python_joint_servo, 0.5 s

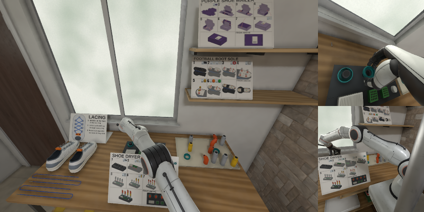R joints -36 63 45 -58 71 62, 781 393 118, 0 1 -100, 88 -48 0, 48, tips 22 31 177, 34 99 178, 9 101 178, -14 60 80, -31 60 72. Torso joints 538. Base. Camera 34 166 853, 88 7 -46, 8 -100 0
arm.servo_j([-0.634, 1.101, 0.791, -1.015, 1.236, 1.082])
arm.gripper.move(0.048)
arm.move_thumb(0.022, 0.031, 0.177)
arm.move_index(0.034, 0.099, 0.178)
arm.move_middle(0.009, 0.101, 0.178)
arm.move_ring(-0.014, 0.060, 0.080)
arm.move_little(-0.031, 0.060, 0.072)
torso.move(0.538)
base.move(0.000, 0.000, 0.000)

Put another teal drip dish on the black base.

arm.servo_j([-0.631, 1.094, 0.820, -1.013, 1.200, 1.115])
arm.gripper.move(0.033)
arm.move_thumb(0.022, 0.044, 0.175)
arm.move_index(0.033, 0.092, 0.177)
arm.move_middle(0.009, 0.094, 0.176)
arm.move_ring(-0.015, 0.060, 0.079)
